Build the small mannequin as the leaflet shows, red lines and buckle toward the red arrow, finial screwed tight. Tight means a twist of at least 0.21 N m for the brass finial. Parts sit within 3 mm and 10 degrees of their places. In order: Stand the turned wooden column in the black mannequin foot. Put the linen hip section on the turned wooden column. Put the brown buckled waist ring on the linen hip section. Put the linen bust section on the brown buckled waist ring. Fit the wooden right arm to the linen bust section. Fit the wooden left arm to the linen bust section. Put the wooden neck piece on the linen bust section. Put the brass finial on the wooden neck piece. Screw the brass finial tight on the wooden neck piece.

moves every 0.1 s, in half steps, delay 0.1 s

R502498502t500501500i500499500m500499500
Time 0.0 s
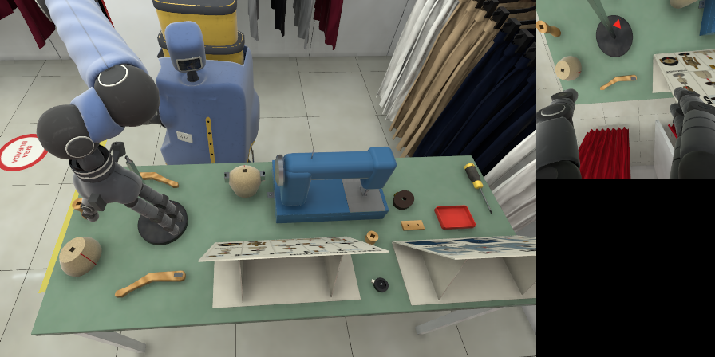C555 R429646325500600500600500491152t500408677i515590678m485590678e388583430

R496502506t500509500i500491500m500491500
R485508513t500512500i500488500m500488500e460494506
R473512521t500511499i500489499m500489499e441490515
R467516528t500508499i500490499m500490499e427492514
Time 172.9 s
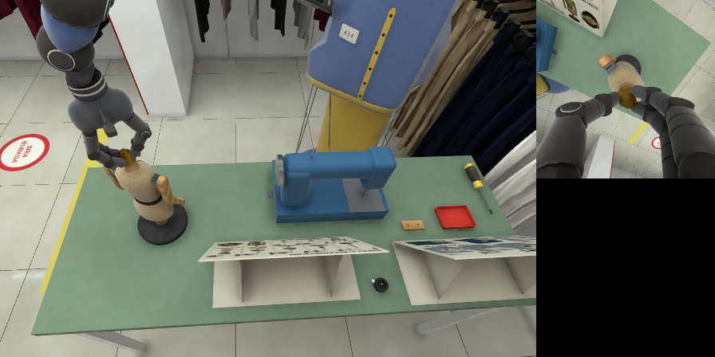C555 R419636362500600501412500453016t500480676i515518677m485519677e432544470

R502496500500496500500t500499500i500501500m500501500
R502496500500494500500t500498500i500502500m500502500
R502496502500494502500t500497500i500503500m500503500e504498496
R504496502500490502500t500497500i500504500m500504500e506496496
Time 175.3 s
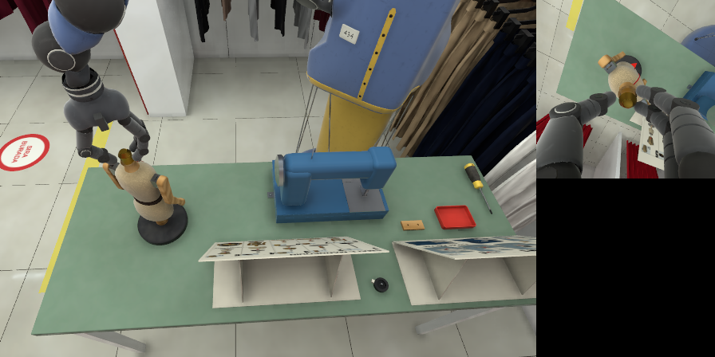C555 R417636361500600500584500555031t500473676i515526678m485526678e450523468

R506496500500406500500e498508492
R506496500500406500500e497508490
R506496500500406502500e497508490
R506498502500408502500e498508492
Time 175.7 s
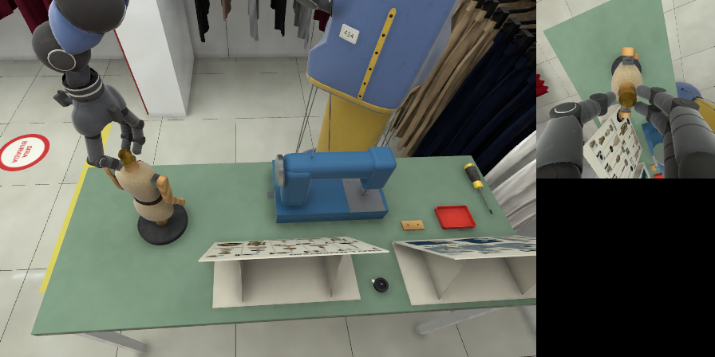C555 R418636361500600500534500594031t500473676i515526678m485526678e451522468

R504498502502406500500e498508492
R504496502502406500500e498506492
R506496502500406500500e498506494
R506496504500406500500e498506494
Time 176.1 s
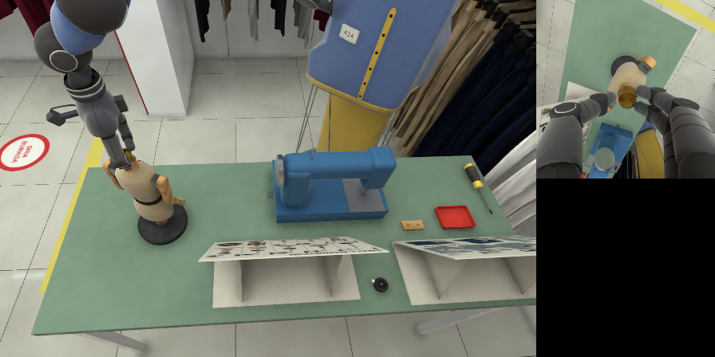C555 R418636361499600500463499593031t500473676i515526678m485526678e451522468

R504498504502406500500e498508492
R504498502502406500500e498508492
R504498502500408500500e498508494
R504496502500436500500
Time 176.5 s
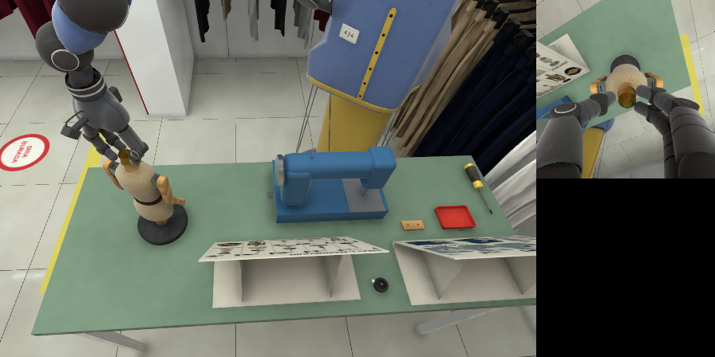C555 R418636361499600500410499544031t500473676i515526678m485526678e451522468

R504496502500474500500e498506492
R504496502500494500500
hold
Rt500501500i500498500m500499500
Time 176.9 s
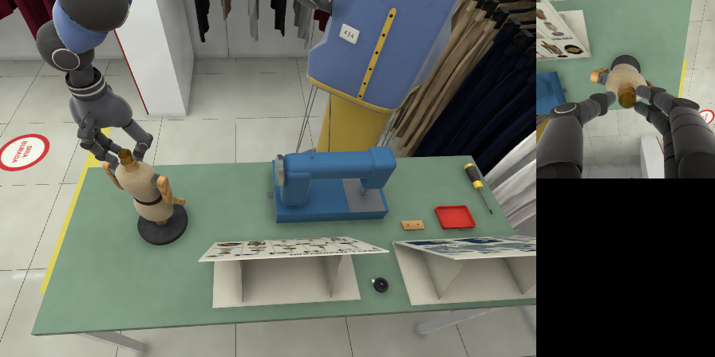C555 R419636362500600500400500507031t500473676i515526678m485526678e451522469

R504496500500502500500t500509500i500490500m500491500
R504496502t500503499i500497499m500498499e488518493
R504498502500504500500t500500501i500499500m500500501e486520493
R502498502t500503499i500497499m500497499e492514492
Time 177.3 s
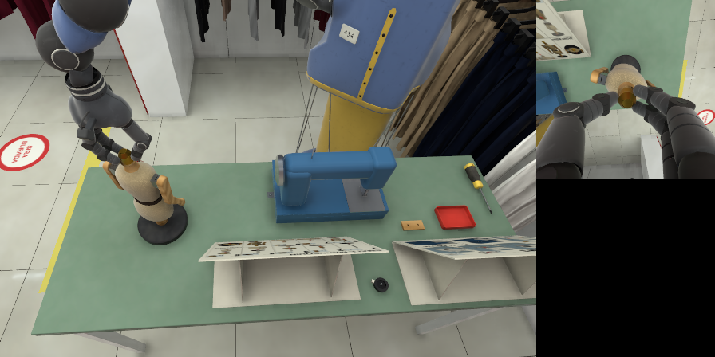C555 R419636362500600500400500507022t500477676i515521678m485522678e450523469

R502496500500504500500t500513496i500489497m500490497
R504496502500508502500t500522491i500482494m500483494
R502496500500536502500t500525488i500481492m500482493
R502494500500576500500t500524489i500481492m500482493
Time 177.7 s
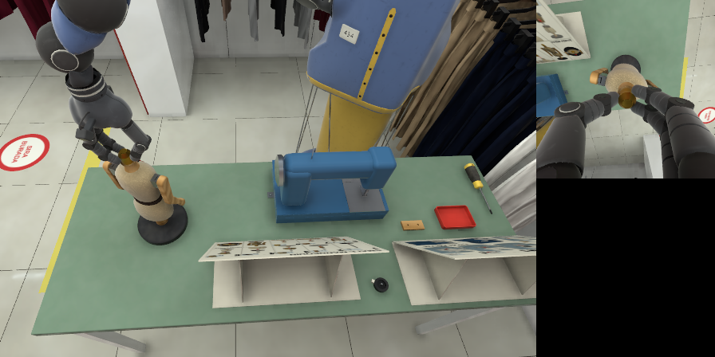C555 R419636362499600500401499512017t500479676i515519677m485519677e449524469

R502494500498598500500t500524489i500481492
R502494500498602500500
R502494500500602500500
R502494500500600500500
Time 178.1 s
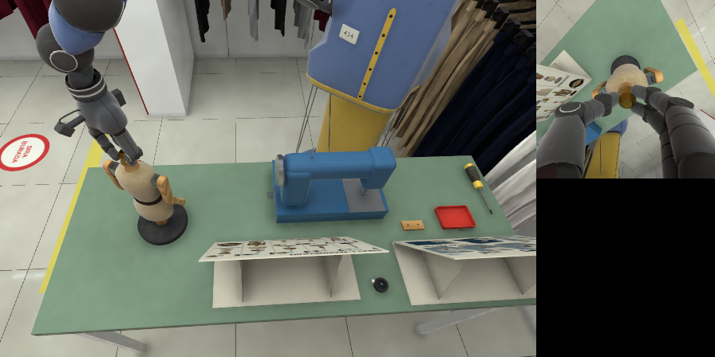C555 R418636361500600500430500571016t500480675i515518677m485519677e443530470

R502494500500598502500
R500494502500600500500e483528491
R502494502500600500500
R502494502500598502500
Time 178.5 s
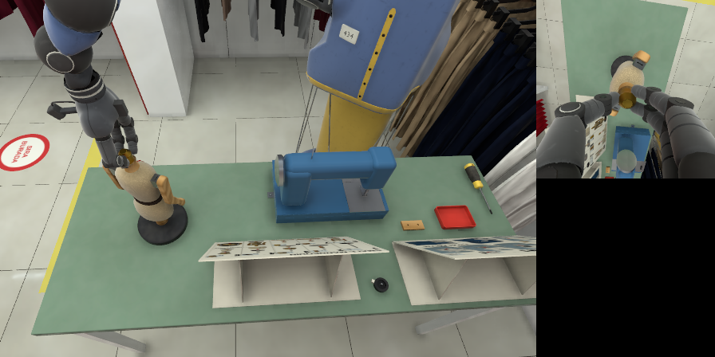C555 R418636361500600500499500600016t500480675i515518677m485519677e438536470

R502494502500598502500
R502494502498598500500e486528493
R502494502498598500500
R502494502500596500500e491522490
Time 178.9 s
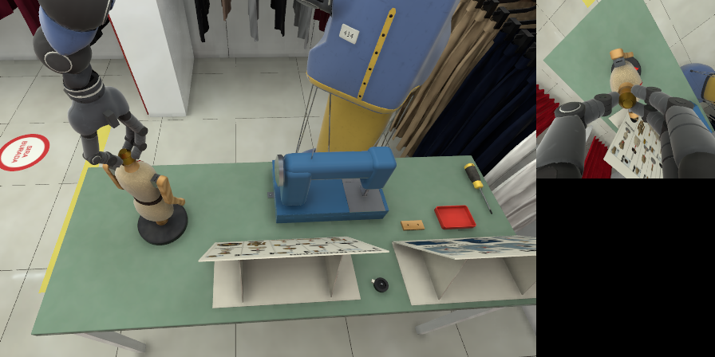C555 R417637361500600500568500573016t500480675i515518677m485519677e434542470

R502496502500594500500e497514490
R504496502500592502500e500508492
R504496504500594502500e500506494
R504498502500594500500e500506496
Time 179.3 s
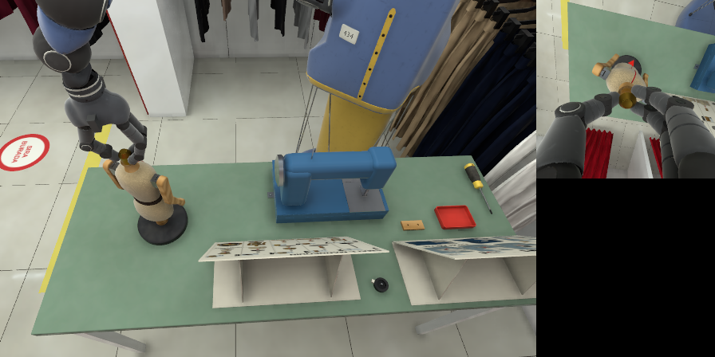C555 R417637362500600500600500509016t500480675i515518677m485519677e433544470

R504500502498592500500e498508494
R504500502500594500500e500508492
R504500502500594500500e498510494
R504502502500590502500e504500496
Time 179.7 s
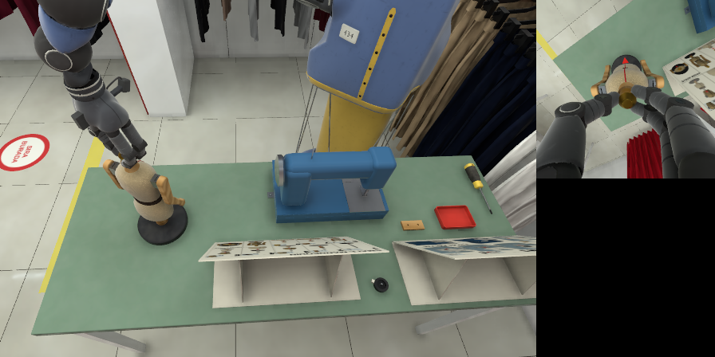C555 R417637362500600500581500441015t500480675i515518677m485519677e432544470

R504502502500582502500e516480495
R504502502500570500500e522470495
R504502500498556500500e520474495
R504502500498546500500e514486495
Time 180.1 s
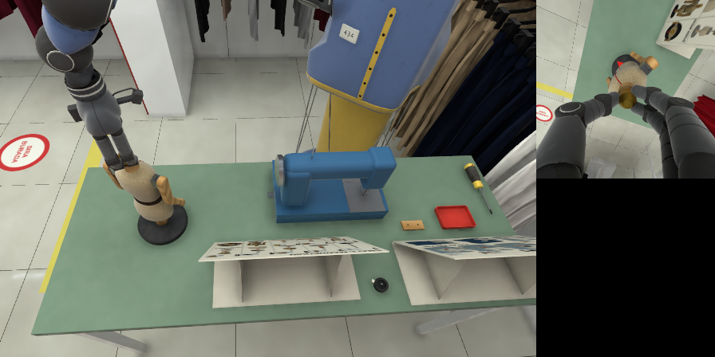C555 R418637363500600501531501405015t500480675i515518677m485519677e435539471

R504502502500538500500
R504502500500532500500
R504502500500524502500
R504502500500516502500
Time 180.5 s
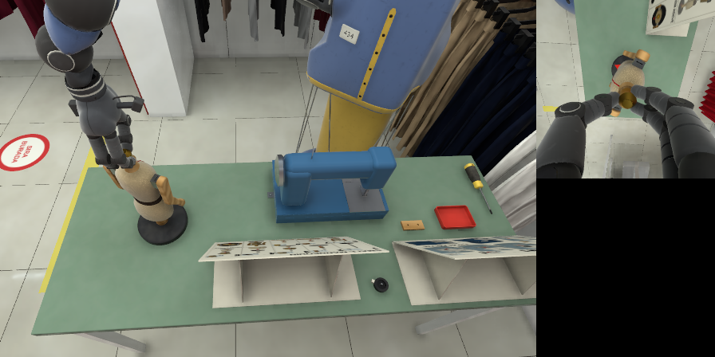C555 R418637363500600501502501400015t500480675i515518677m485518677e437537471

hold
hold
R502502502500502500500e500500498
R502502504500504500500e506492498
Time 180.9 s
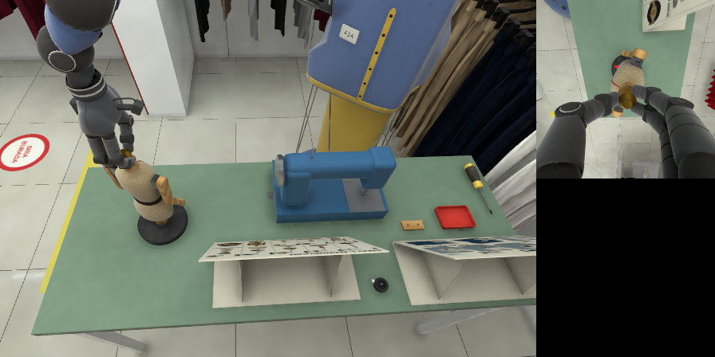C555 R418637363499600501495501400015t500480675i515518677m485518677e437538470

R504502502500514500500e508492498
R504500502500524500500
R504500502500528500500
R502500502500530502500
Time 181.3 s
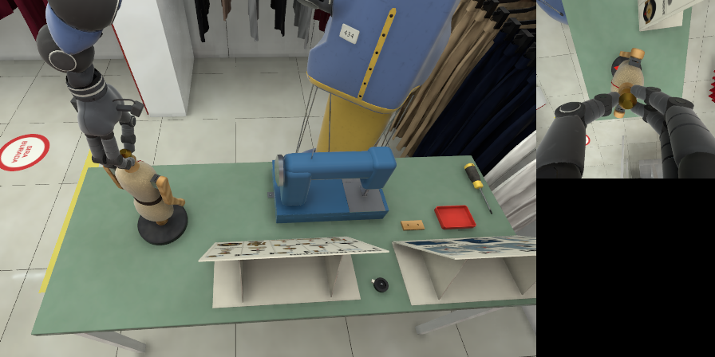C555 R418637363500600500485500401015t500480675i515517676m485519677e438536471

R502500502500526502500
R502500502500522500500
Ri500484494m500481493e500506494
R500500504
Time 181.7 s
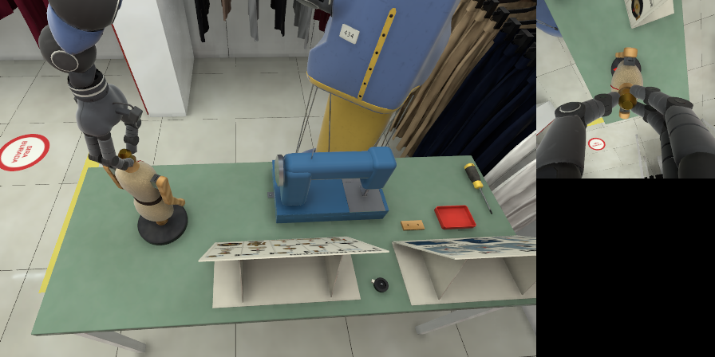C555 R418637362499600500467500405015t500480675i515516676m485519677e436537471

hold
hold
hold
hold
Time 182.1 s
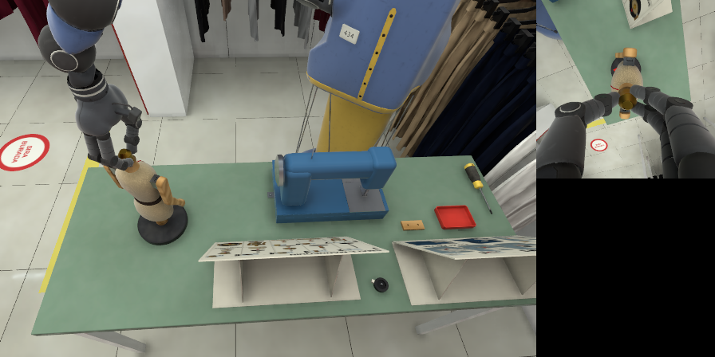C555 R418637363500600500466500406014t500481675i515516676m485519677e437537471

hold
hold
hold
hold
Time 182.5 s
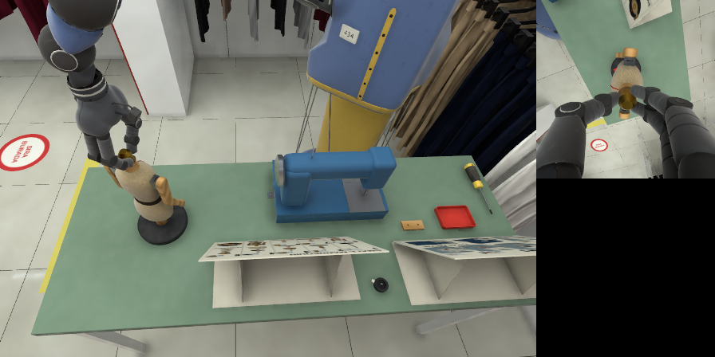C555 R418637363500600500466500406015t500481675i515516676m485519677e437537472

hold
hold
hold
hold
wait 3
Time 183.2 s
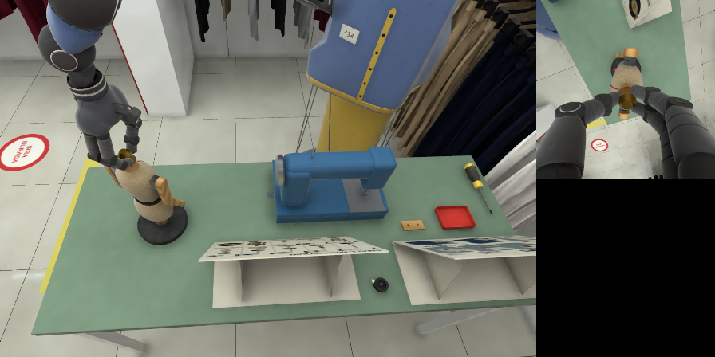C555 R418637363500600500466500406015t500481675i515516676m485519677e437537472

hold
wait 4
R502502502500504500500
R502502500500510500500
R502502500502514500500
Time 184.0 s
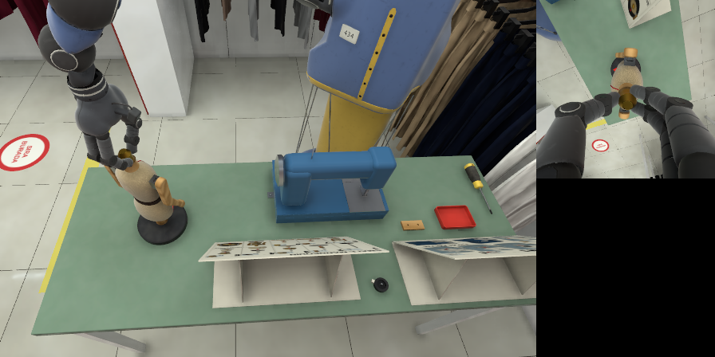C555 R418637363500600500463500407014t500481675i515516676m485519677e436537472

R502502500502516500500
R504502500500518500500e500506492
R504502502500518500500
R502502502500512500500e504502492
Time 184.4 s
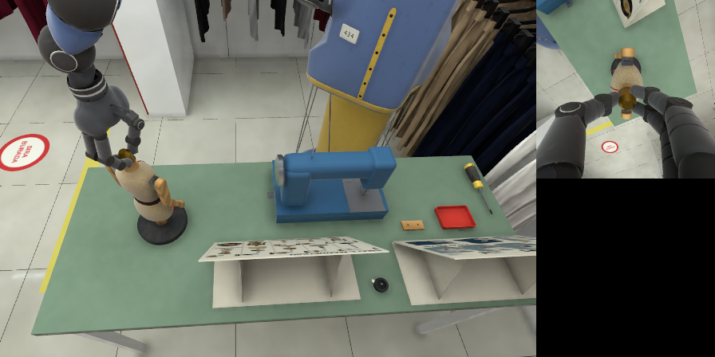C555 R418637363500600500454500411014t500480675i515516676m485519677e436537471

hold
Ri500486495
hold
hold
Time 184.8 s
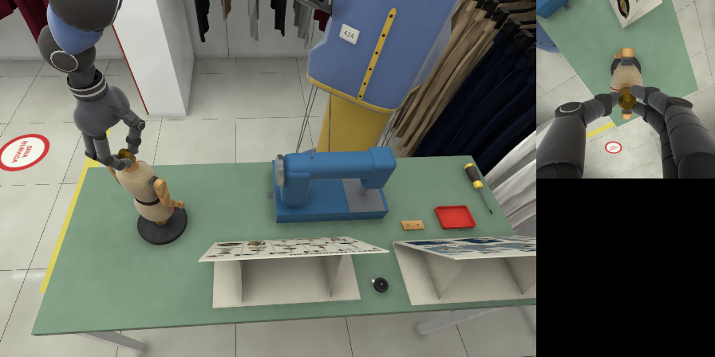C555 R418637363500600500450500413014t500480675i515516676m485519677e437536471

hold
hold
hold
hold
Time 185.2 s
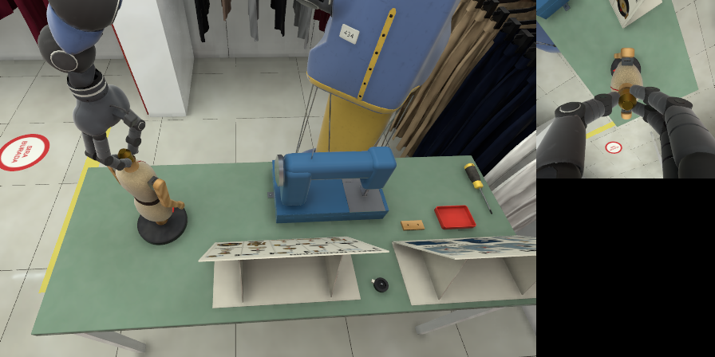C555 R418637363500600500450500413014t500480675i515516676m485519677e437536471

hold
hold
hold
R504508502500504500500
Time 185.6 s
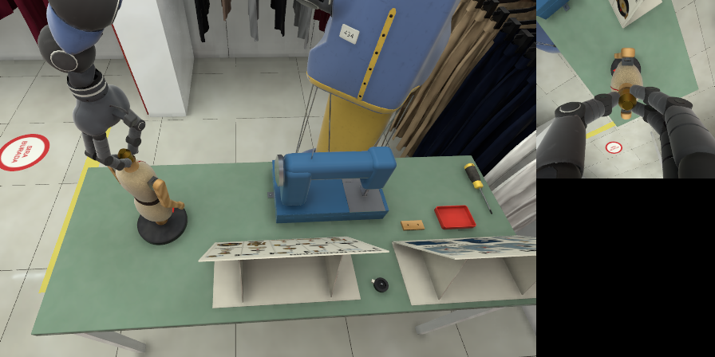C555 R418637363500600500450500413014t500480675i515516676m485519677e437536471

R504512500500506500500
R502512500500510500500
R502514500500516500500
R502514502502518500500
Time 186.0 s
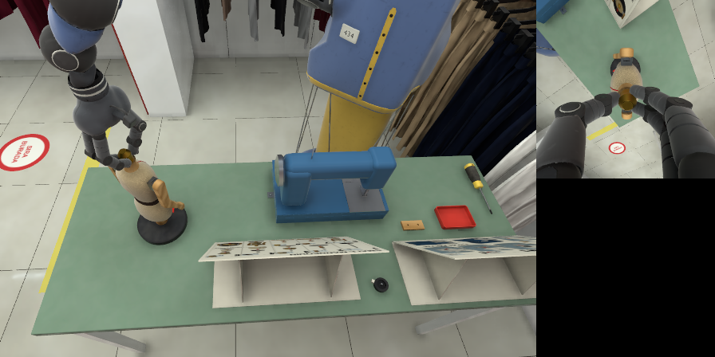C555 R418637362499600499445499417014t500481675i515516676m485519677e436537472

R502512502502518498500i500484493m500481493
R504512500500512500500
R502512502500506500500
Ri500486495
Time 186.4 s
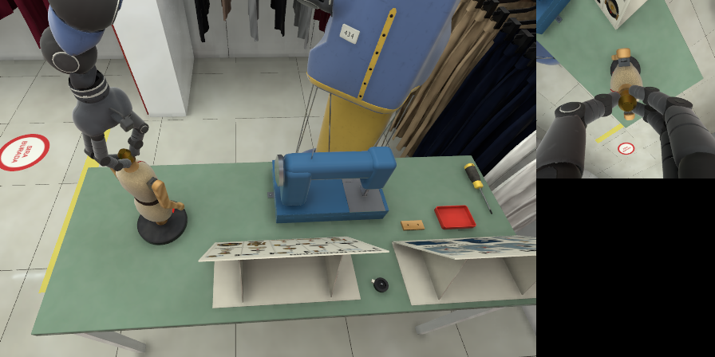C555 R418638362499600499437499422013t500481675i515514675m485519677e436538471

R502508502
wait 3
R502510502t500520491i500488496m500484494
Rt500509497i500495499m500493498
Rt500499500i500501500m500501500
Rt500498500i500502500m500502500
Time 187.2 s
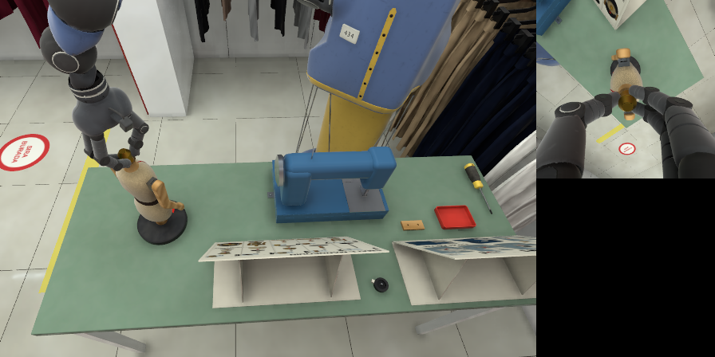C555 R418638362500600499436499423013t500481675i515514675m485519677e435539472

R502510502t500497500i500503500m500503501
Rt500497500i500504500m500505501
Rt500491501i500512502m500511503
R504504502i500516503m500514504
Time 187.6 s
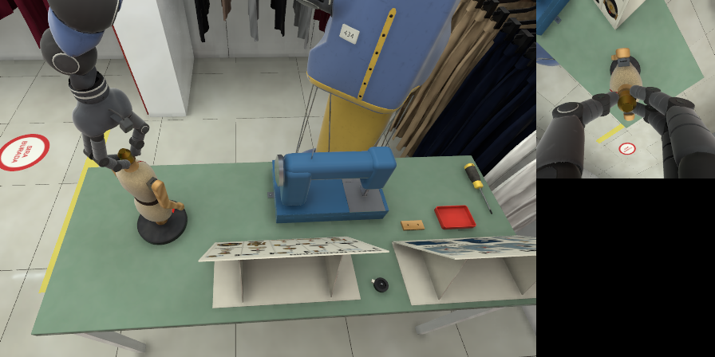C555 R418638362499600499436499423018t500477675i515516675m485520675e435539472

R504488502i500518504m500516504
R504468500t500497500m500516504e524474491
R504444500i500502501m500504501e538454492
R508430502t500499500i500497500m500497500e536458492
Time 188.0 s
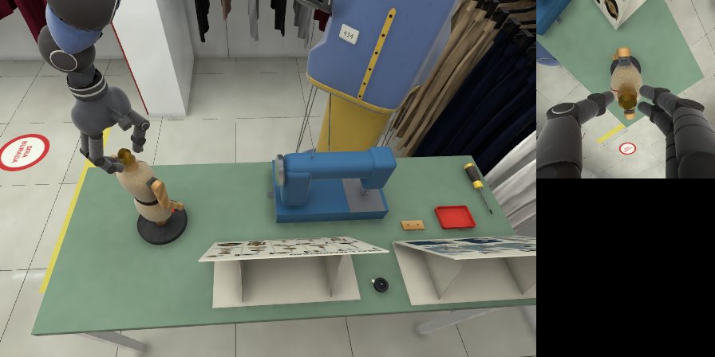C555 R418636362500600500436500423042t500469676i515533678m485534679e437536472

R506434504m500495499
R502442502m500496499
R500450500
R504456500e531474484
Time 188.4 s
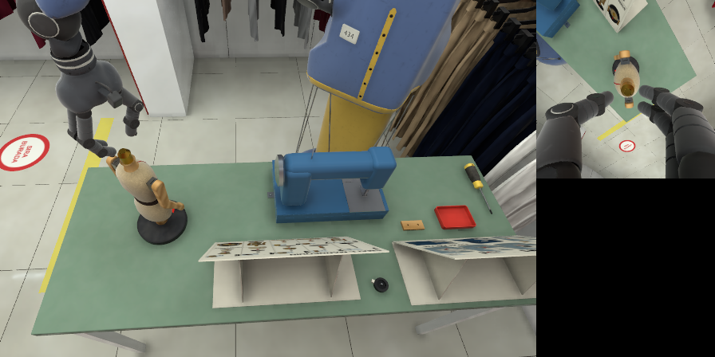C555 R418622363500600499436499423040t500468676i515531678m485532678e443528472

R506460500e537468486
R506466502e527478487
R504480502
hold
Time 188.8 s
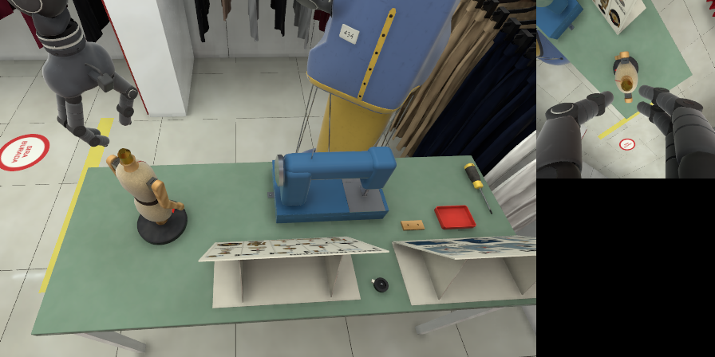C555 R419615362500600500437500423040t500468676i515531678m485531678e450521471

hold
hold
hold
hold
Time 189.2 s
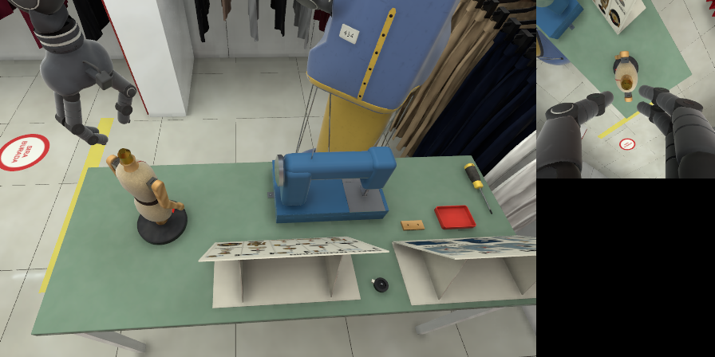C555 R418614363500600500436500423040t500468676i515531678m485531678e450521471

hold
hold
hold
hold
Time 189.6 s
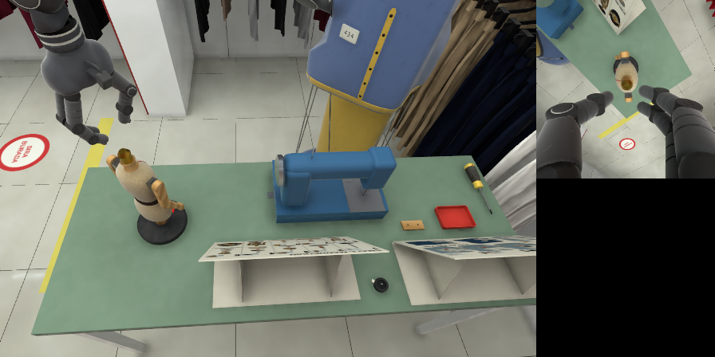C555 R418613363500600500436500423040t500468676i515531678m485531678e450521471

hold
hold
hold
hold
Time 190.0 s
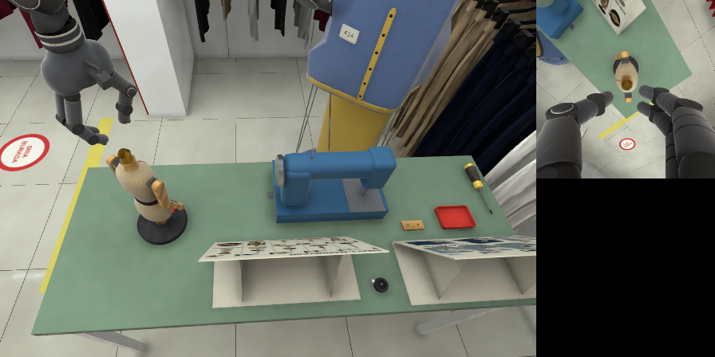C555 R418613363500600500436500423040t500468676i515531678m485531678e450521471

hold
hold
hold
hold
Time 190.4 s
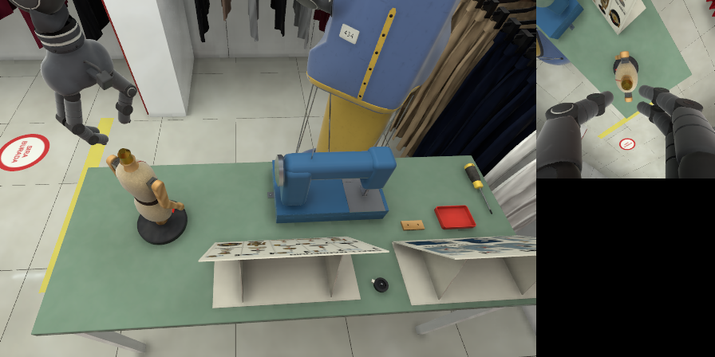C555 R418613363500600500436500423040t500468676i515531678m485531678e450521471

done
